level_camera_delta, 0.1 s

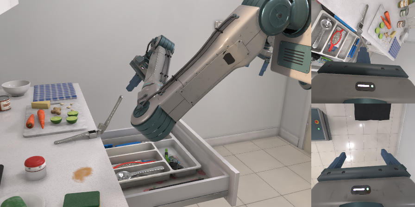R 532 386 1615, -24 97 9, -37 -18 91, 110. L -96 351 1141, -59 79 18, -59 -57 57, 0. Camera 702, 0 34 94, 100 -1 0

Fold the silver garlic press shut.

R500500500500500500500 L517515512490510510500
